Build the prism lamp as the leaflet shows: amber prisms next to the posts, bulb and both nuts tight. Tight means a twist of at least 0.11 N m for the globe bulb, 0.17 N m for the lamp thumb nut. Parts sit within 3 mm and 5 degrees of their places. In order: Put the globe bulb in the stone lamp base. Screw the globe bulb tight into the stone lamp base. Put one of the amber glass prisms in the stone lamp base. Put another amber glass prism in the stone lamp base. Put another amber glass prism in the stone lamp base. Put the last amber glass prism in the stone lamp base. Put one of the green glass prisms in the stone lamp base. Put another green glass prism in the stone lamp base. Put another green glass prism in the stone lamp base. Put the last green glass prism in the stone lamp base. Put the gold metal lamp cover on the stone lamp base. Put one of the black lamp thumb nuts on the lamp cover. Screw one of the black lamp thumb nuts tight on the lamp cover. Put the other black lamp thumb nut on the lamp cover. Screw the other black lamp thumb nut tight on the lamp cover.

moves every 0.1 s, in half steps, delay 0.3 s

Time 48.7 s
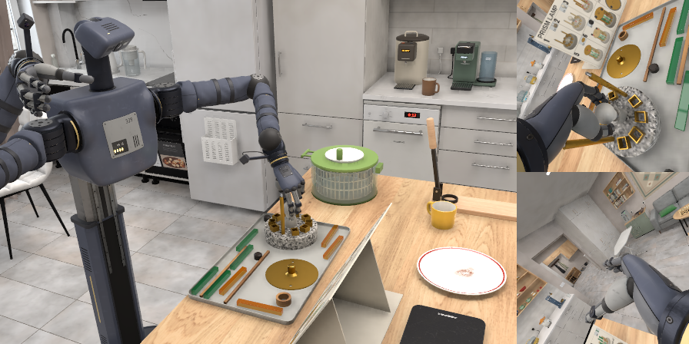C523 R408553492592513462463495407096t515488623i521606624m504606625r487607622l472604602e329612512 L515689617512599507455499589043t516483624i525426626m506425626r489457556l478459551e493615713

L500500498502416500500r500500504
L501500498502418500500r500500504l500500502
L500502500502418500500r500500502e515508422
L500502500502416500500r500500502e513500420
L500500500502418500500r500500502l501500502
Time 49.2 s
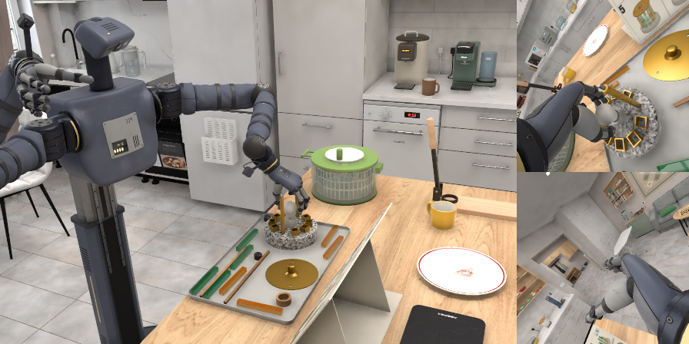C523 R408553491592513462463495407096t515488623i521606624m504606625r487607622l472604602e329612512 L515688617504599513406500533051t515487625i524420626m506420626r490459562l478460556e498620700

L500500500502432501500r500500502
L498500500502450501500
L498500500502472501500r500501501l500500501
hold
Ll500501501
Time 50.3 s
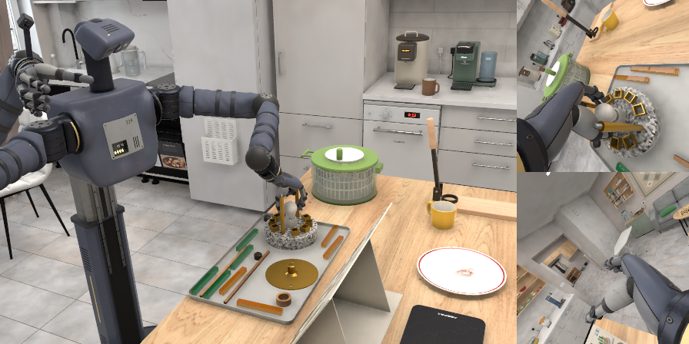C523 R408553491592513462463495407096t515488623i521606624m504606625r487607622l472604602e330613512 L515688617494599513409500458045t515484625i524423626m506424626r490460566l478461560e500624679

Lt500501500i500507500m500502500
Lt500495499i500503499m500502499r500500499
Lt501489498i499505498m500504498r500500497l501499498
L498500500498502500500t501484497i499507498m500506498
L500498500498518500500r500500497l501499497e501488512
L500498500500538500500t501485497i499509498m500508498r500500497l501500497
L500498500500560500500
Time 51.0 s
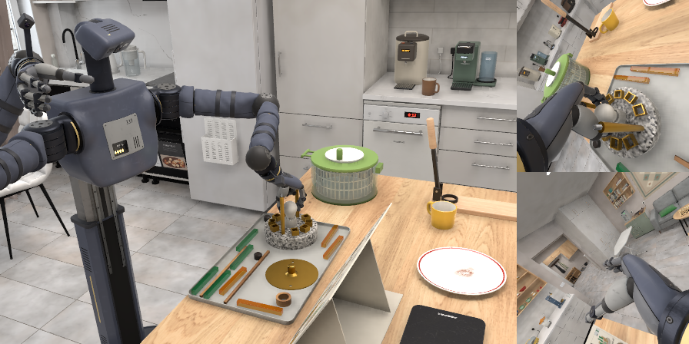C523 R408553492592513462463495407096t515488623i521606624m504606625r487607622l472604602e330613512 L515689617494599513409500458038t515481624i524429626m506427625r490460565l478461559e500624679

L498498500500576500500m500507498r500500497l500500498
L498498500500582500500r500500497l500500498e493482572
L498498500498584500500
L499498502498584500500t500485497r500499497l500499498
L499498502498584500500
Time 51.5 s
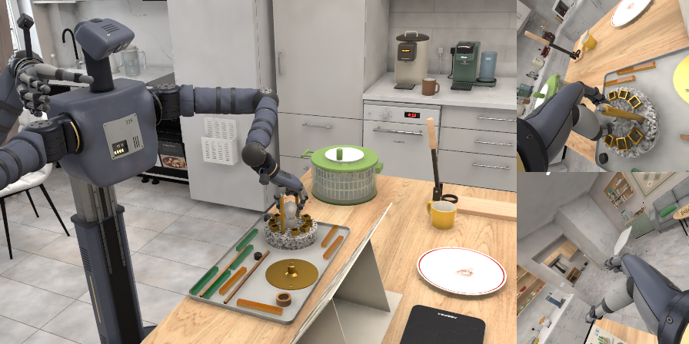C523 R408553491592513462463495407096t515488623i521606624m504606625r487607622l472604602e330613512 L515689617499599515400500498036t516480624i524429625m506428625r490460561l479460555e500621688

L499498502498584500500e480482567
L499498502498582500500r500499499l500499498
L499498502498582500500
Re500500502 L499500502500580500500e487482532
L500498502498566500500r500499499
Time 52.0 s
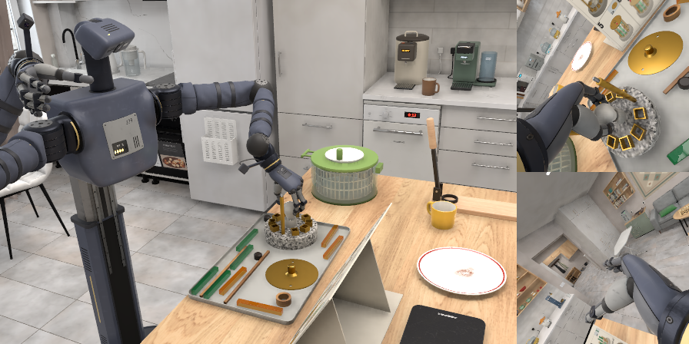C523 R408553491592513462463495407096t515488623i521606624m504606625r487607622l472604602e330613512 L515689617509599511428499569036t516480624i524429625m506428625r490459557l478459553e496618707

L500498502498550500500
L502498501498530500500
hold
hold
hold
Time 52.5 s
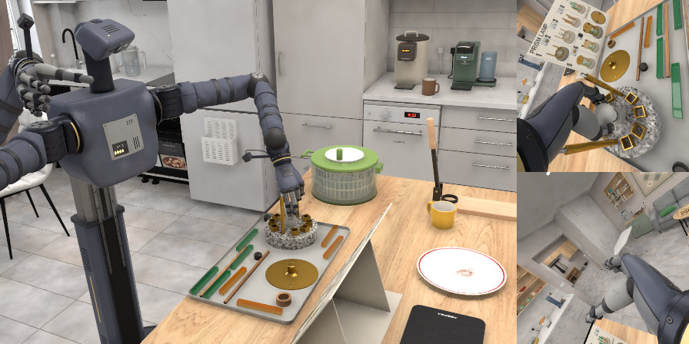C523 R408553491592513462463495407096t515488623i521606624m504606625r487607622l472604602e330613512 L515689617514599502486500599036t516480624i524429625m506428625r490458556l478459551e493614714

L502498501500498502500t499492499i500505499m500504499
L502498501500494500500t500499500i500501500m500501500
L500498500500478500500t500501500i500499500m500499500
L500500500500460500500t500502500i499497500m500497500
L500500500500440502500t500503500i499496500m500496500
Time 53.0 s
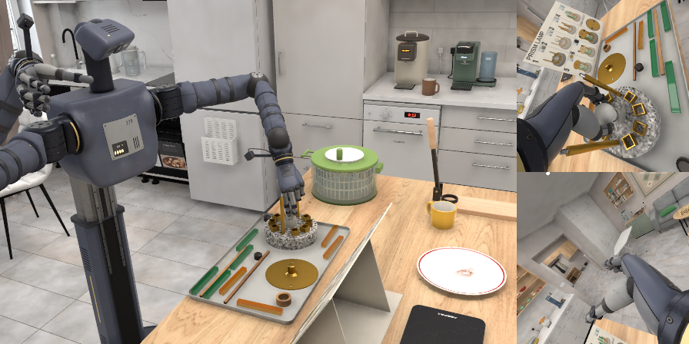C523 R408553491592513462463495407096t515488623i521606624m504606625r487607622l472604602e330613512 L515689617514599502487500599037t516481624i524429626m506428625r490458556l478459551e493614714

L500500500500424500500t500506500i500492500m500494500r500501502l500501501
L501498498500418498500t499504500i500493500r500501504l500501504
L501498496500416500500i500496500l500501503
L501500496500416500500r500501506l501501505
L501502498502416500500r500501505
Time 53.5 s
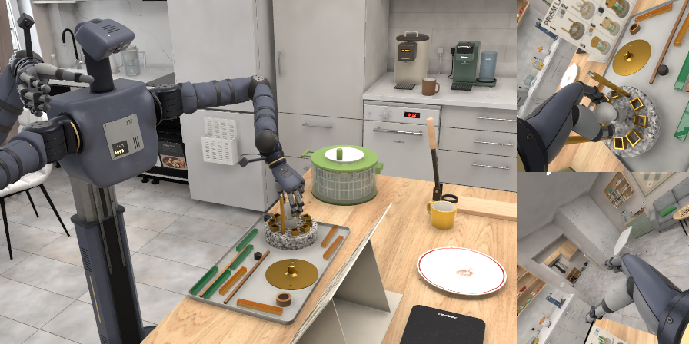C523 R408553492592513462463495407096t515488623i521606624m504606625r487607622l472604602e330613512 L515689618511599508442500582048t516485624i524422626m506422625r490458557l478459551e494616712

L500502500502416500500r500501505l500500503
L500502500502418501500r500500502l500500502e515506420
L498502500502418501500r500500502l500500502e511500423
L500500500502420501500
L498502500502432501500
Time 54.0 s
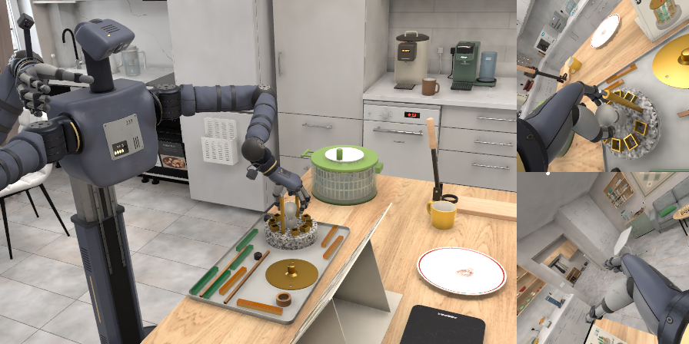C523 R408553492592513462463495407096t515488623i521606624m504606625r487607622l472604602e330613512 L515689617501599513401500511052t515487624i524420626m506420625r490460565l478460557e500621692

L500502500502448501500
L500500500502472500500l501501501e500502477
hold
hold
L498500500500500502500
